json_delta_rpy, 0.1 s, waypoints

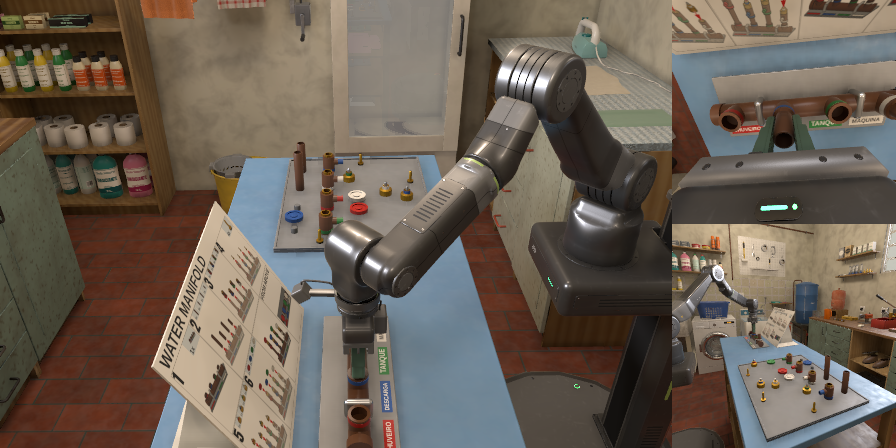R 593 373 90, 0 0 -100, 0 -100 0, 24. Base. Camera 602 1077 791, 2 -85 -52, -100 -1 -3

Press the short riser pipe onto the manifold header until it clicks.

{"arm": {"position": {"x": -0.3, "y": 0.4, "z": -5.8}, "rotation": {"roll": 0.0, "pitch": 0.0, "yaw": -0.1}, "grip": 0.38}, "base": {"forward": 0.2, "left": -0.3, "turn_left": -0.1}}
